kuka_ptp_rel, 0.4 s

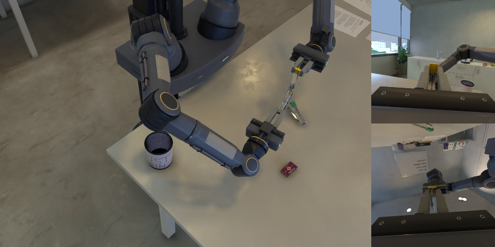R joints 36 76 37 73 31 78 52, 510 -63 930, -18 98 11, -98 -19 0, 12. L joints 31 53 29 105 72 64 27, 491 29 1043, 17 -97 19, -98 -18 -1, 17. Torso joints 522. Base. Camera 864 -846 1923, -43 43 -79, 71 70 0

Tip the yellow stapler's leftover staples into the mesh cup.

R: PTP_REL {A1 1.26, A2 5.45, A3 2.30, A4 -2.61, A5 2.88, A6 4.88, A7 -1.40}
R: GRIP(0.5)
L: PTP_REL {A1 4.26, A2 13.43, A3 4.08, A4 -4.44, A5 0.55, A6 13.96, A7 -6.61}
L: GRIP(0.2)
